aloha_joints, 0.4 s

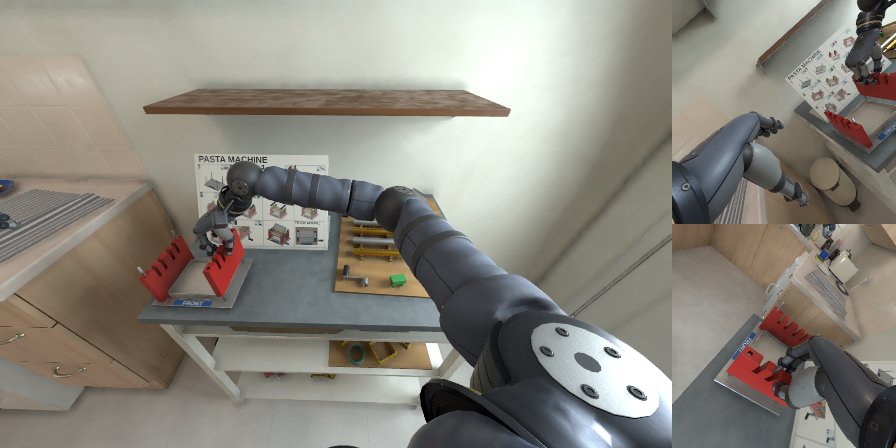R joints 81 27 -75 83 81 -63 -1, 614 -28 127, 0 0 -100, 58 82 1, 11, tips 16 33 124, 25 59 125, 7 59 125, -10 43 56, -22 42 51. L joints 75 43 -37 56 98 -76 -46, 693 321 253, 24 -29 -93, -59 72 -38, 96, tips 15 12 123, 21 -106 124, 4 -106 125, -13 -107 122, -28 -104 102. Torso joints 675. Base. Head -33 39. Camera 122 -47 538, 65 -43 -63, -55 -84 0
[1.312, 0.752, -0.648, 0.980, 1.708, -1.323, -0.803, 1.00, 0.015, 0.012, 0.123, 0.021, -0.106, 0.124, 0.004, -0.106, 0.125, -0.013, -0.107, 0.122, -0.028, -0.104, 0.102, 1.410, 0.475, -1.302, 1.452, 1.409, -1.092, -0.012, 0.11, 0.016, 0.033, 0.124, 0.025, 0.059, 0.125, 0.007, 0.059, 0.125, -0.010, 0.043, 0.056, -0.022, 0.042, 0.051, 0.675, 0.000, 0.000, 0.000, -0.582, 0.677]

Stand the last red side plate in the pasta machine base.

[1.313, 0.753, -0.648, 0.982, 1.709, -1.324, -0.802, 1.00, 0.015, 0.012, 0.123, 0.021, -0.106, 0.124, 0.004, -0.106, 0.125, -0.013, -0.107, 0.122, -0.028, -0.104, 0.102, 1.358, 0.478, -1.324, 1.452, 1.373, -1.040, -0.018, 0.00, 0.018, 0.049, 0.118, 0.023, 0.051, 0.122, 0.006, 0.051, 0.122, -0.011, 0.043, 0.055, -0.021, 0.041, 0.052, 0.674, 0.000, 0.000, 0.000, -0.580, 0.677]
